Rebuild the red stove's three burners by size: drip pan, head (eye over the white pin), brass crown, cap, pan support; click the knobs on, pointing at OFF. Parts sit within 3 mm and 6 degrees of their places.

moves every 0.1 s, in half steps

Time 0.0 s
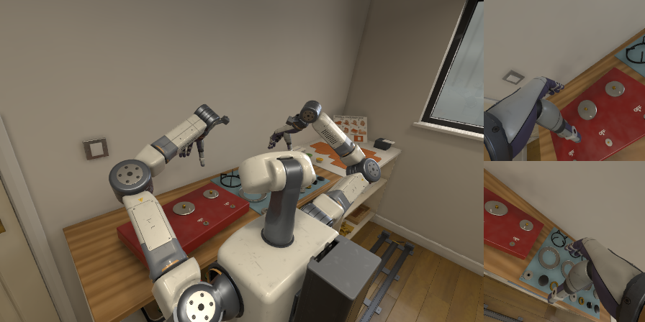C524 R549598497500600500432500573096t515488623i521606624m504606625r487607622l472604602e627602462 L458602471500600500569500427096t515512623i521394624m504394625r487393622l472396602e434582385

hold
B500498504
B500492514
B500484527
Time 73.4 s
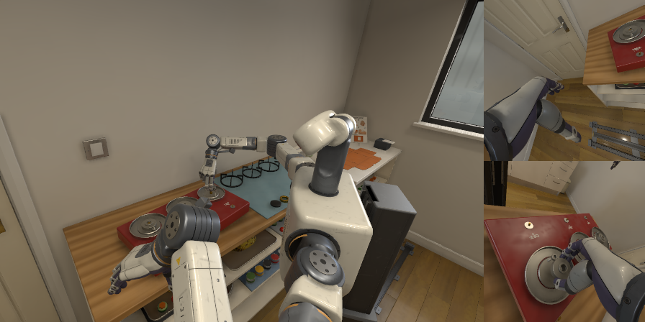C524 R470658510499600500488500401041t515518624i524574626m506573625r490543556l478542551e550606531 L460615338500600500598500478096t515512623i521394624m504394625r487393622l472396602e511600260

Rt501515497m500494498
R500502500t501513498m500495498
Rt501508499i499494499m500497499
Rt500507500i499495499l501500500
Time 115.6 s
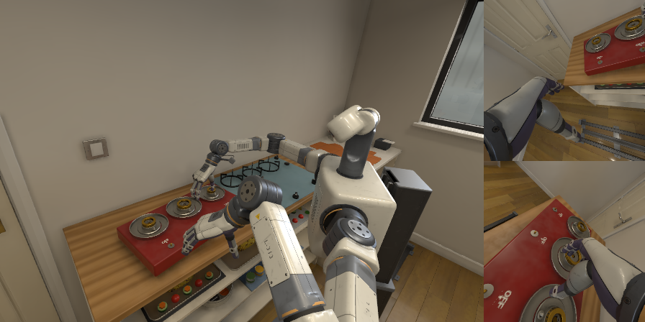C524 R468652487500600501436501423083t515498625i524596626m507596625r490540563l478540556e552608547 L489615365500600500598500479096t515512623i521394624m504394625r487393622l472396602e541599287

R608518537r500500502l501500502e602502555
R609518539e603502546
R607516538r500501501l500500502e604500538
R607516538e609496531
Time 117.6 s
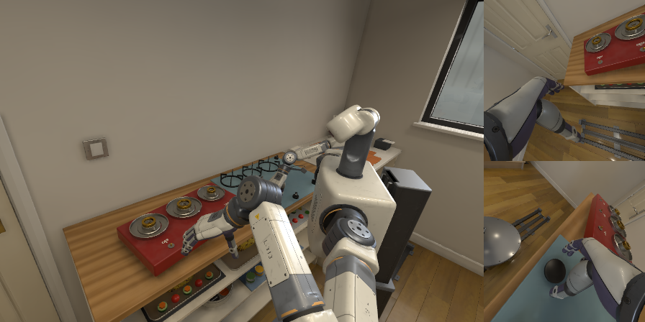C524 R556675517500600501437500422083t515498625i524596626m507596625r490541566l478540559e645598546 L489615365500600500598500479096t515512623i521394624m504394625r487393622l472396602e540599287

hold
hold
R500518500t500511500i500489500m500488500
R500536500
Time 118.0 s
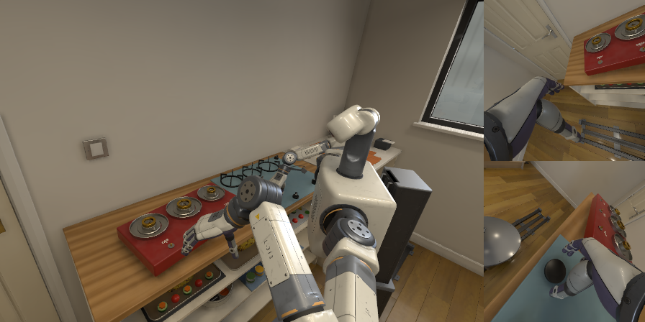C524 R556676517500600501437501422079t515499625i524594626m507594625r490541566l478540559e644598546 L489615365500600500598500479096t515512623i521394624m504394625r487393622l472396602e540599287

R500536500t500510500i500489500m500488500
R500526500498500501500t500509500i500496500
R500514500t500503500i500496500m500495500
Rt500502500i500496500
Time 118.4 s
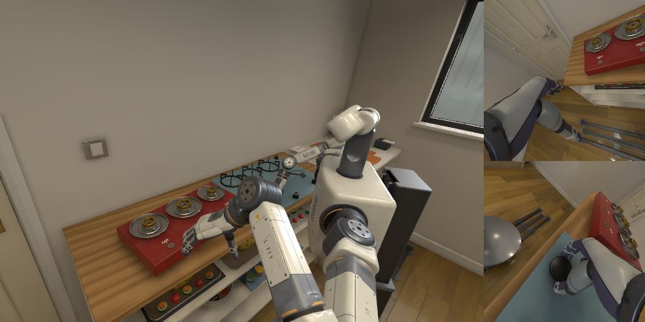C524 R556682517500600500437500422057t515511625i524583626m507582625r490541566l478540559e642599548 L489615365500600500598500479096t515512623i521394624m504394625r487393622l472396602e540599287

Rt500502500i500498500
Rt500511499i499495499m499495499r500500498l501500498
R500500500t501520497i499492499m499491498r500500497
Rt501521497i499491499l501500497
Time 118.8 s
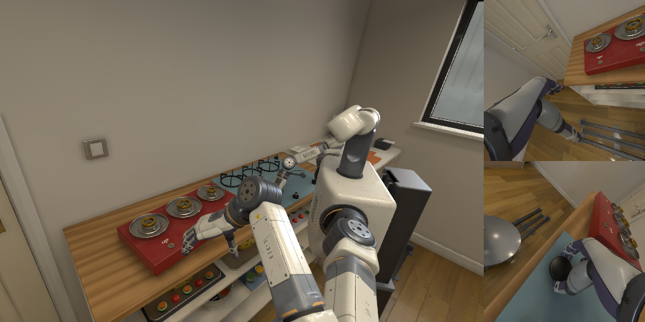C524 R557682517500600500437500423054t515512625i524581625m506581625r490540564l479540558e642599548 L489615365500600500598500479096t515512623i521394624m504394625r487393622l472396602e540599287

Rt501522497i499488499m500487498r500500497
Rr500500497l501500498
Rl500500498
Rr500500497l500500498
Rt500518498i499491499m500490498l500500498
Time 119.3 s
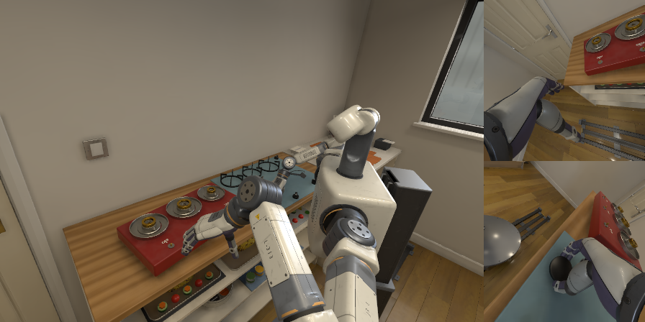C524 R557682517500600500437500423053t515512625i524580625m506580625r490540560l479540554e642599548 L489615365500600500598500479096t515512623i521394624m504394625r487393622l472396602e540599287

Rt500515498i499493499m500492498r500501497l500501498
R500496500t500512499i500494500m500493499l500501498
R499480498t500513498r500501498l500501498
R493458498t500516498i499493499m500492498r500501498
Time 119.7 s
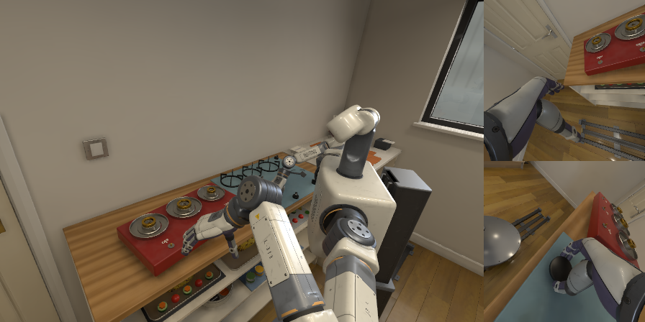C524 R556679517500600500437500423054t515511624i524580626m506580626r490541557l478541552e643599547 L489615365500600500598500479096t515512623i521394624m504394625r487393622l472396602e540599287

R478436492l500501499
R460422485t500515498r499501499
R436430477r499501499
R417446469t501517498m500491498
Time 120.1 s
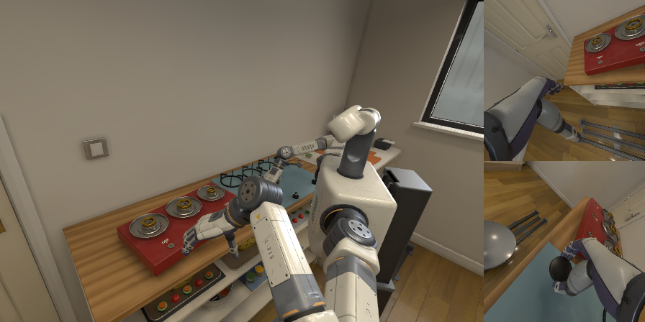C524 R546665513500600500437500422053t515511624i524580625m506580625r490542556l478542551e639599550 L489615365500600500598500479096t515512623i521394624m504394625r487393622l472396602e540599287

R404466466t501519498i499492499
R402480466r500501500
R397486464
R399488462t501517498
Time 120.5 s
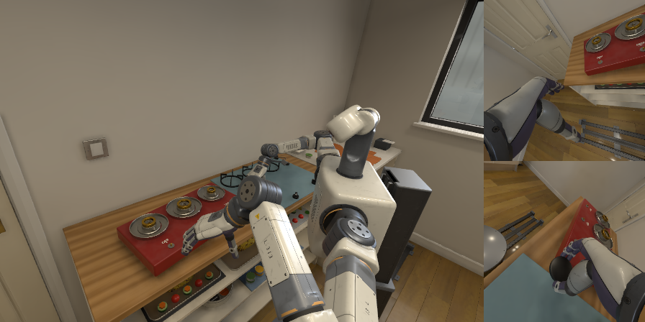C524 R525660506500600500437500422053t515511624i523580625m506580625r490543556l478542551e616605559 L489615365500600500598500479096t515512623i521394624m504394625r487393622l472396602e540599287

R397486464e378516517
R400486464
R397486464
R402488463
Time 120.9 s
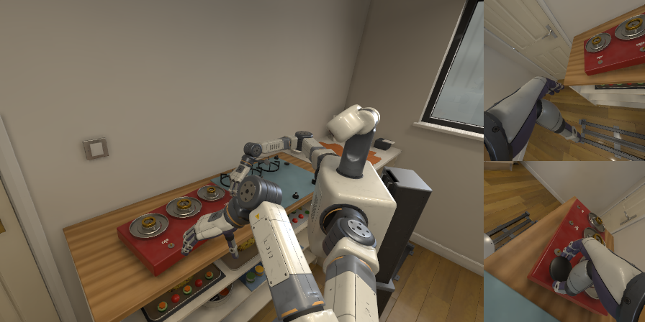C524 R503658498500600500437500423053t515511624i523580625m506580625r490543556l478542551e590608560 L489615365500600500598500479096t515512623i521394624m504394625r487393622l472396602e541599287

R399486462t500516498i500493499
R400486464
R397486464e397496467
R400486464
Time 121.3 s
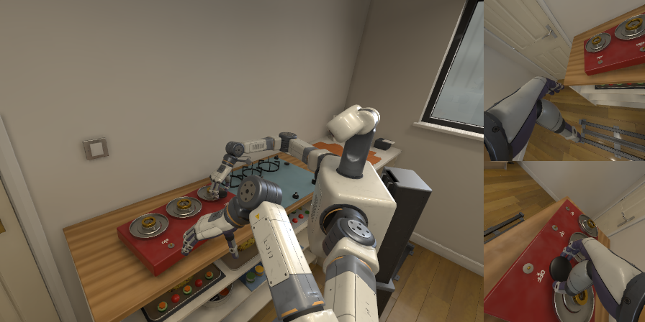C524 R482655491500600500437500422053t514511624i524579625m506580625r490543556l478542551e567609555 L489615365500600500598500479096t515512623i521394624m504394625r487393622l472396602e540599287

R400486464
R399486462t501515499
R400486464i499494500m500492499
R403486464
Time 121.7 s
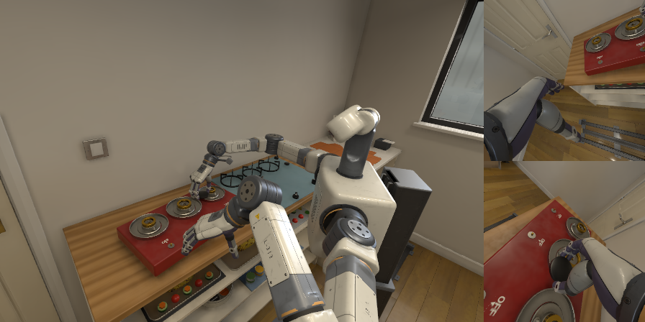C524 R460652483500600500437500422053t514511624i524580625m506580625r490543556l478542551e547609544 L489615365500600500598500479096t515512623i521394624m504394625r487393622l472396602e540599287

R411490468t501517498i499493499m500492498e429490439
R422494472e437494440
R440498479e453498450
R456504483
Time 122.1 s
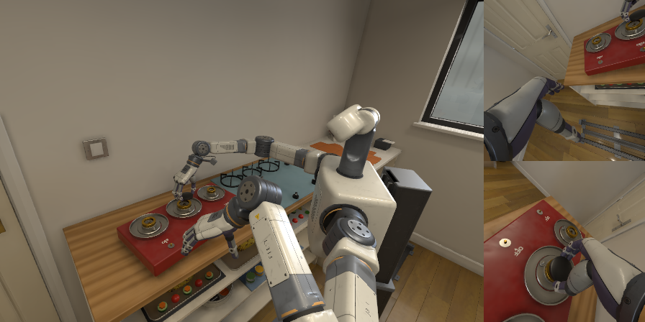C524 R445652478500600500437500422053t514511624i524580625m506580625r490543556l478542551e534608531 L489615365500600500598500479096t515512623i521394624m504394625r487393622l472396602e541599287

R477510493t501518498m500491498
R492516499t502519498i499492500
R500518503m500490498
R501514502
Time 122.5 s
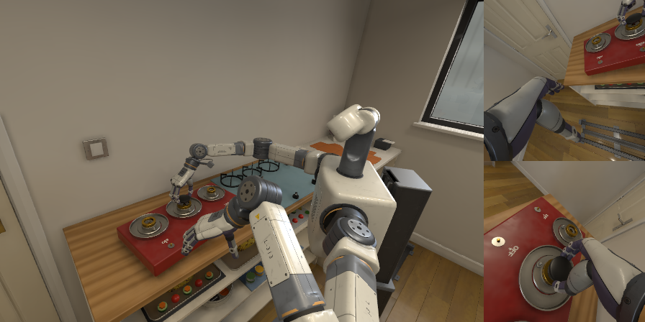C524 R443655477500600500437500422053t515512625i524580626m506580625r490543556l478542551e532609528 L489615365500600500598500479096t515512623i521394624m504394625r487393622l472396602e541599287

R500508500
Rt500517498m501491498
hold
Rt500516498i499493499
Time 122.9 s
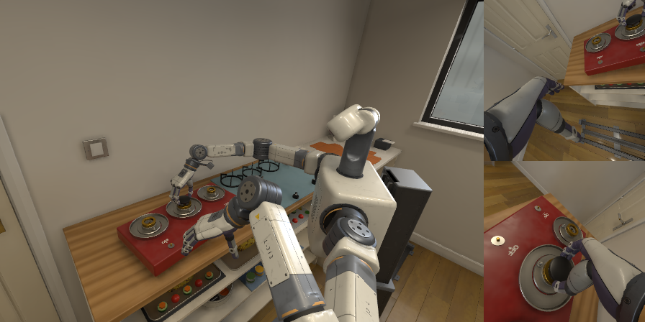C524 R443656477500600500437500423053t515512625i524580626m507580625r490543556l478542551e532610528 L489615365500600500598500479096t515512623i521394624m504394625r487393622l472396602e541599287

Rt500515498m500492498
R503500500
R503504500
R503508500t501517498
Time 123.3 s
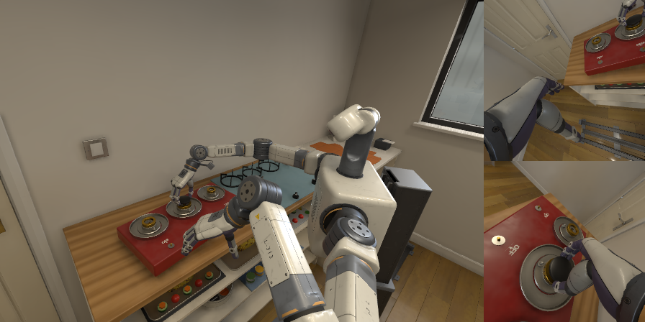C524 R443656477500600500437500423053t515511624i524579626m507580625r490543556l478542551e532610529 L489615365500600500598500479096t515512623i521394624m504394625r487393622l472396602e541599287

R502510499
R500510500
R500510500
R499508498
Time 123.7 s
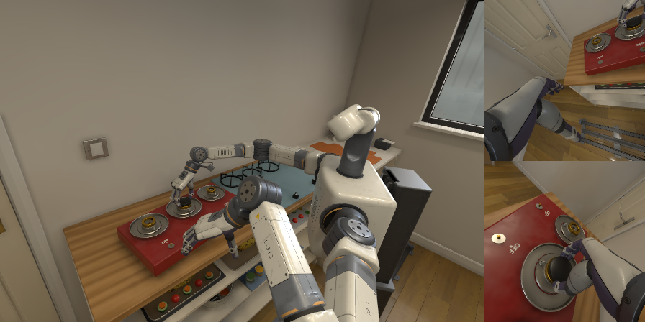C524 R443659477500600500437500423053t515511624i524580626m507580625r490543556l478542551e532611529 L489615365500600500598500479096t515512623i521394624m504394625r487393622l472396602e541599287

R499506498
hold
hold
Rt501508499i499496499m500495499
R500500500t500499500i500499500m500499500
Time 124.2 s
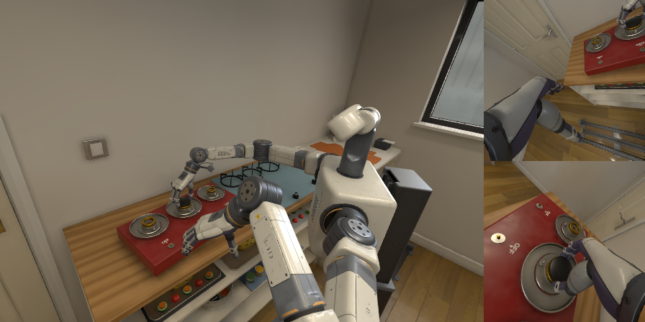C524 R443659477500600500437500423054t515511624i524580625m507580625r490543556l478542551e532612528 L489615365500600500598500479096t515512623i521394624m504394625r487393622l472396602e541599287

Rt500498500i500502500m500502500
R500496500t500496500i500505500m500505500
R507480505500502500500t500492500i500512500m500511500r500499502l500499501
R517464512t500492500r500500504l500500503
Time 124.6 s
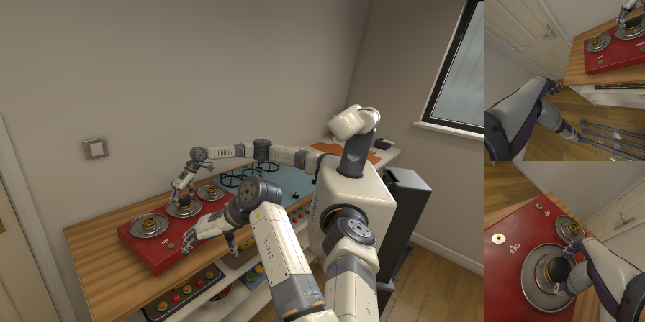C524 R444658477500600500436500423064t515506624i524585625m507585625r490543556l478542551e532611529 L489615365500600500598500479096t515512623i521394624m504394625r487393622l472396602e541599287

R545464528500502500500t500496500i500506500r500499504l500499504
R573474544500502500500r500497504e563484567
R590488556500504500500r500497504l501498505e581486576
R595500560r500499505l501498503
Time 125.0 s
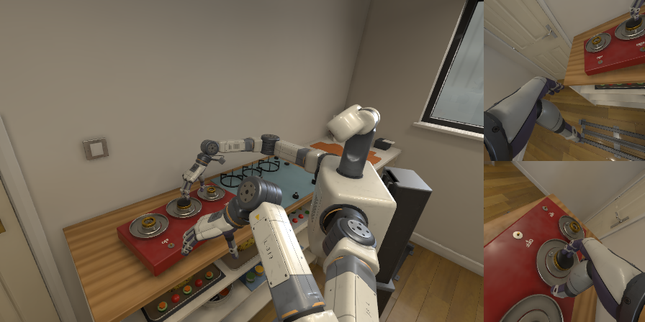C524 R457652485499600500435500424074t515502624i524591625m507591625r490540562l478540556e544608541 L489615365500600500598500479096t515512623i521394624m504394625r487393622l472396602e541599287

R597510558499502498500l501499503
R594512558499504498500r500500502
R596512557r500500501l500500502
R597510558500504500500r500500501
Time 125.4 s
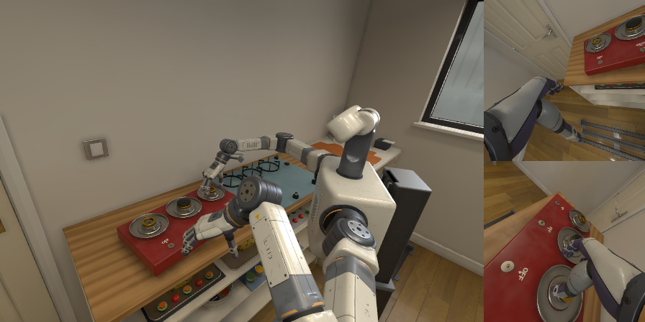C524 R478654498499600500433499426074t515502624i524591625m507591625r490540565l478539559e565609554 L489615365500600500598500479096t515512623i521394624m504394625r487393622l472396602e540599287

R595510560e607494535
R595512560499504498500e608492527
R596510557l501500500e610490520
R596512557500504497500
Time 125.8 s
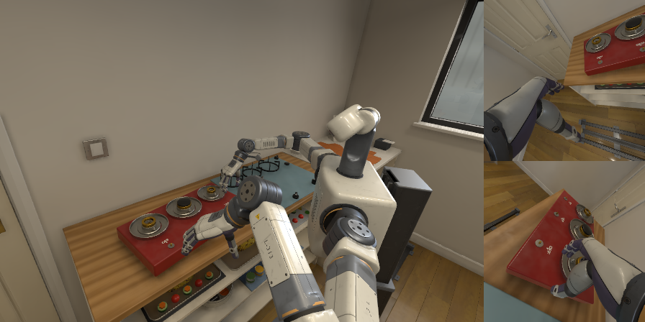C524 R498656510499600499431499428074t515502624i524591625m507591625r490540566l478539560e589608560 L489615365500600500598500479096t515512623i521394624m504394625r487393622l472396602e541599287

R594510558
R595510560499504498500
R594510558
R597512558502504499500
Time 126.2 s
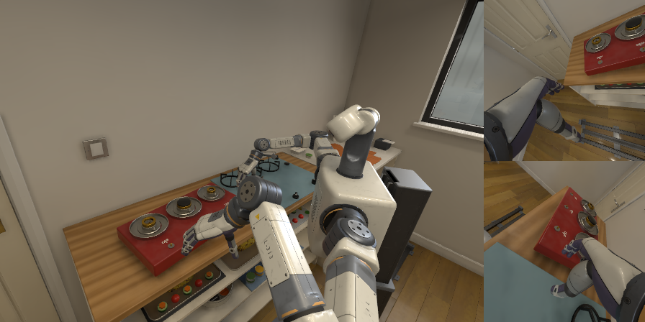C524 R519659522499600499429499430074t515502624i524591625m507591625r490540566l479539560e613605559 L489615365500600500598500479096t515512623i521394624m504394625r487393622l472396602e541599287

R596510557
R596510557499504498500
R595510560499504498500e594488461
R595512560
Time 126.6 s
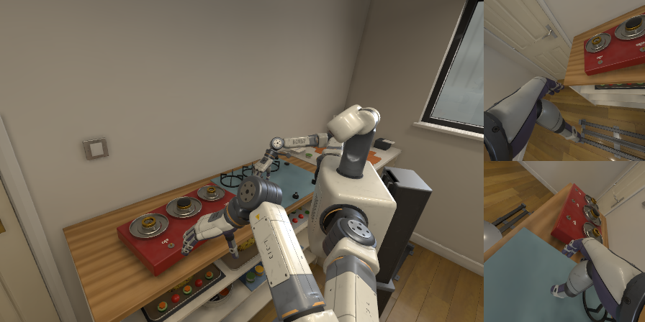C524 R539661534500600499427499432074t515502624i524591625m507591625r490540566l479539560e635601552 L489615365500600500598500479096t515512623i521394624m504394625r487393622l472396602e541599287

R595512560500502500500
R595512560500504500500
R594510558502504499500
R594510558500504497500
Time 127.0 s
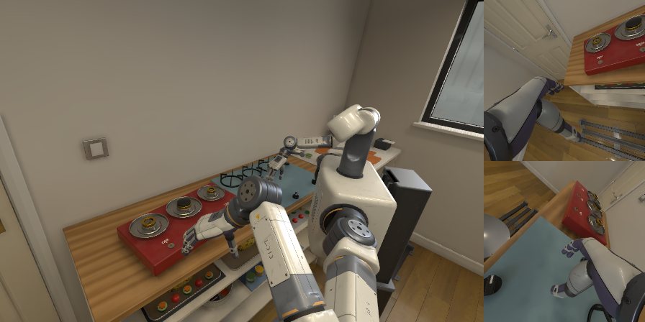C524 R559663547499600500425499433074t515502624i524591625m507591625r490540566l479539560e651599541 L489615365500600500598500479096t515512623i521394624m504394625r487393622l472396602e541599287

R597510558500504497500
R597510558500504500500
R595512560500504500500
R595512560
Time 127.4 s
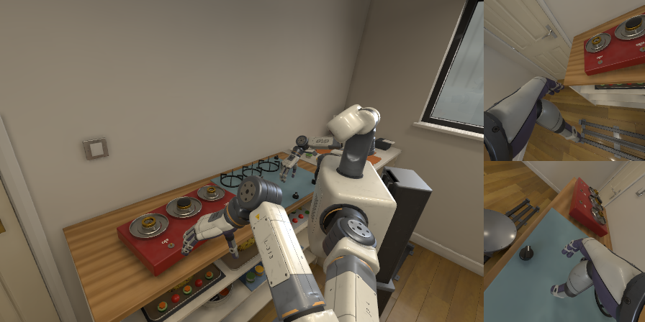C524 R580665559499600500423499436074t515502624i524591625m507591625r490540566l479539560e661599532 L489615365500600500598500479096t515512623i521394624m504394625r487393622l472396602e541599287

R595510560500504497500
R594510558
R596512557502504499500
R594510558
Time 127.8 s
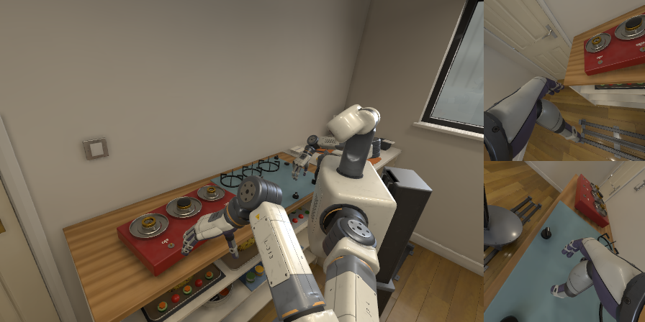C524 R601668571499600500422499438074t515502624i524591625m507591625r490540566l479539560e665600528 L489615365500600500598500479096t515512623i521394624m504394625r487393622l472396602e541599287

R595510560500504500500
R594510558499504498500
R594512558500504497500
R594512558
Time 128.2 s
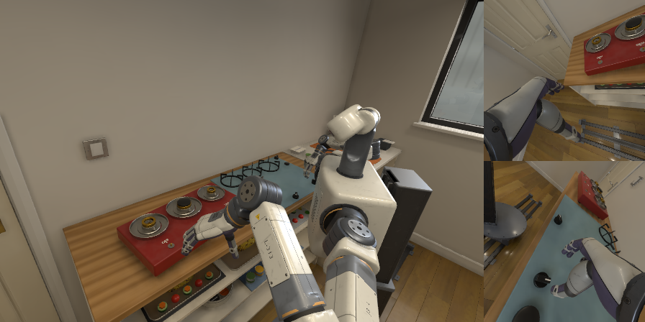C524 R621670583499600499420499440074t515502624i524591625m507591625r490540566l479539560e664602528 L489615365500600500598500479096t515512623i521394624m504394625r487393622l472396602e541599287

R591514558502502499500
R586516554502504499500
R563520542
R539522527
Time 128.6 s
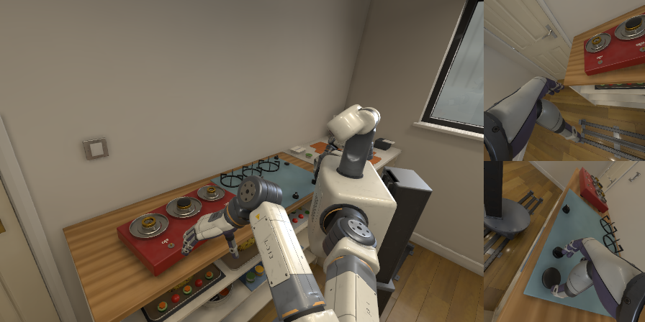C524 R639673594499600500419499442074t515502624i524591625m507591625r490540566l479539560e660607534 L489615365500600500598500479096t515512623i521394624m504394625r487393622l472396602e541599287

R517514512500500497500
hold
R500500500
hold
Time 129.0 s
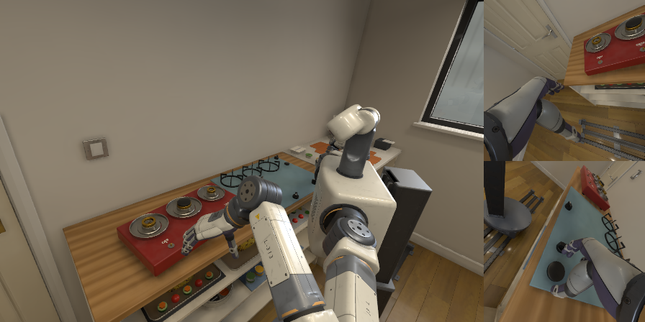C524 R641675595500600500419500442074t515502624i524591625m507591625r490540566l479539560e658608536 L489615365500600500598500479096t515512623i521394624m504394625r487393622l472396602e541599287

R498504501t500507500i500494500m500494500
R498520501t500513500i500488500m500488500
R498534501i500488500m500488500
R500534500t500511500i500489500m500489500
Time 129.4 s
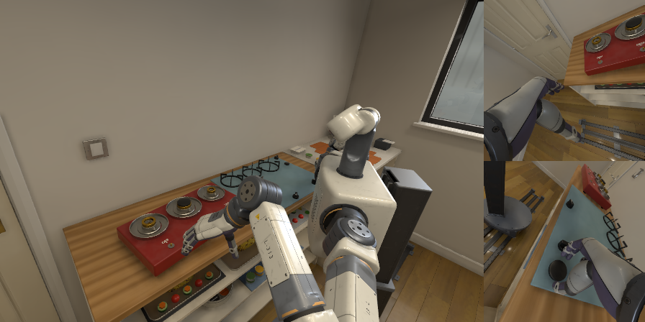C524 R641679596500600500419500442054t515512624i524581625m507581625r490540566l479539560e657610536 L489615365500600500598500479096t515512623i521394624m504394625r487393622l472396602e541599287

R500526500t501504500i500498500m499498500l500500499
R500514500i500496500m500496500l500500499
Rt500503499m500497499
Rt500511498i499493499m500493498r500500497l500500498
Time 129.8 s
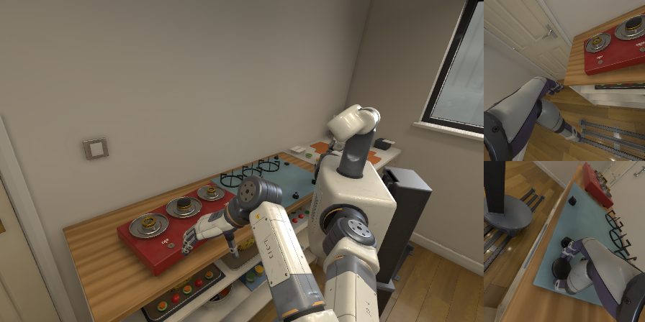C524 R641682596500600500419500442046t515516624i524576626m507577625r490540566l479539559e656612537 L489615365500600500598500479096t515512623i521394624m504394625r487393622l472396602e541599287

Rt501520496i499490498m500490497l501500497
Rt501520496r500500497
Rt501522496i499489498m500489498r500500497l501501497
Rr500500497
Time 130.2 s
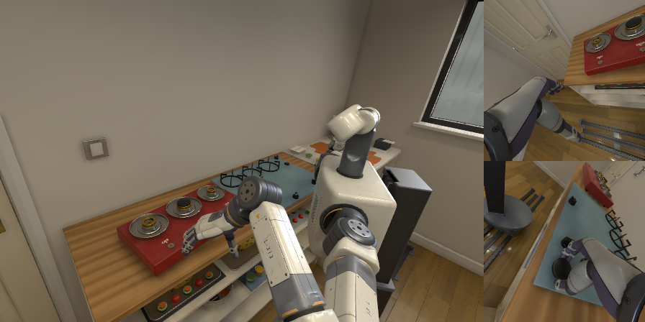C524 R641682596500600500419500442043t515517624i524575625m507576625r490540563l479539556e656612537 L489615365500600500598500479096t515512623i521394624m504394625r487393622l472396602e541599287

Rl500500498
Rt502521496m499489497r500500497l500500498
hold
hold
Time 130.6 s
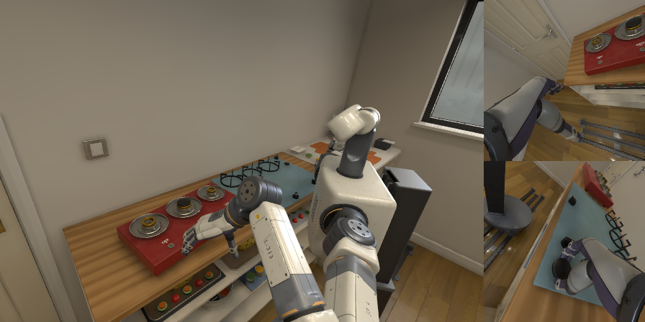C524 R641682596500600500419500442043t514517624i524575625m506575625r490540559l479540553e656612537 L489615365500600500598500479096t515512623i521394624m504394625r487393622l472396602e541599287

R496480498t502519496r500501498l500501498
R489458493
R470442478500502500500
R446440461500504500500t501520496r500501499l500501499
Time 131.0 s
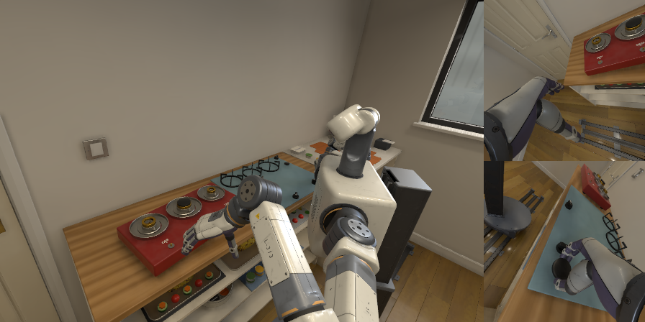C524 R638675594500600500418500442043t515517624i524575625m506575625r490541557l478541552e660608534 L489615365500600500598500479096t515512623i521394624m504394625r487393622l472396602e541599287

R425452447500506500500e536462459
R413470439498506501500e531472462
R409484437498506501500r499501499e524478469
R408490438498506501500e517486476
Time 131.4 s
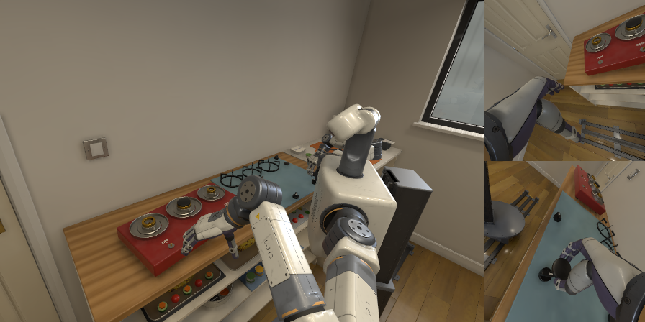C524 R621668582501600500416501445043t515517624i524575625m506575625r490541557l478542551e666601526 L489615365500600500598500479096t515512623i521394624m504394625r487393622l472396602e541599287

R406492436498506501500
R406490436501506502500
R409490437501508502500
R408490438498508501500
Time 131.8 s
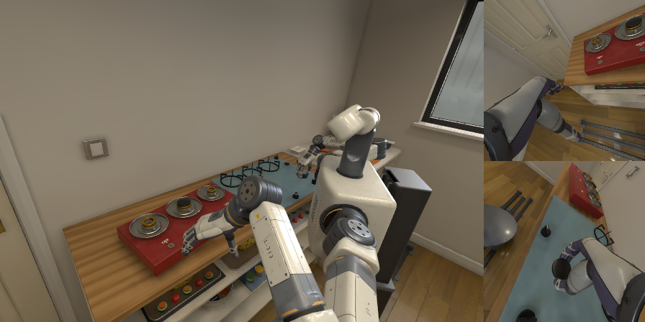C524 R601666569501600500414501449043t515517624i524575625m506575625r490542556l478542551e668598523 L489615365500600500598500479096t515512623i521394624m504394625r487393622l472396602e541599287

R406492436498506501500
R406492436500506503500
R408490438500506503500
R408490438500506500500
